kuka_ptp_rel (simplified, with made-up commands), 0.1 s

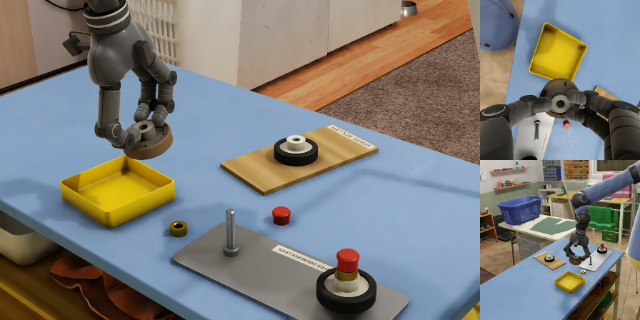R joints 68 41 -96 118 -73 -38 142, 615 -153 146, 23 2 -97, 91 35 22, 22, tips 0 -24 158, 15 20 161, -15 21 161. Torso joints 930. Base. Camera 21 -1044 654, 58 66 -47, 74 -67 -2

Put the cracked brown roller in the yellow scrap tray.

PTP_REL {A1 2.38, A2 -3.31, A3 -3.15, A4 -2.78, A5 0.85, A6 4.88, A7 0.22}
GRIP(6.8)
SET_torso({t1 1.4})
